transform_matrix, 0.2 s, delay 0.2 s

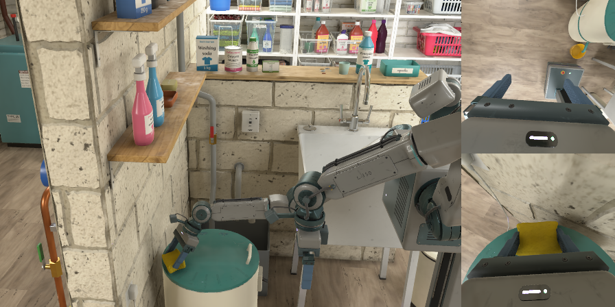R 873 -83 667, 50 29 -82, 49 -87 -1, 74. L 450 380 1028, 0 0 -100, 0 -100 0, 110. Camera 565 1270 1732, 7 -90 -42, -100 -8 1
right matrix: 0.712 0.494 0.498 0.873 0.400 -0.869 0.290 -0.083 0.576 -0.007 -0.817 0.667; gripper: 0.074
left matrix: 1.000 0.000 0.000 0.450 0.000 -1.000 0.000 0.380 0.000 0.000 -1.000 1.028; gripper: 0.110

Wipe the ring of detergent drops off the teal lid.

right matrix: 0.802 0.165 0.573 0.880 0.102 -0.985 0.142 -0.192 0.588 -0.056 -0.807 0.665; gripper: 0.072
left matrix: 1.000 0.000 0.001 0.450 0.000 -1.000 0.001 0.380 0.001 -0.001 -1.000 1.028
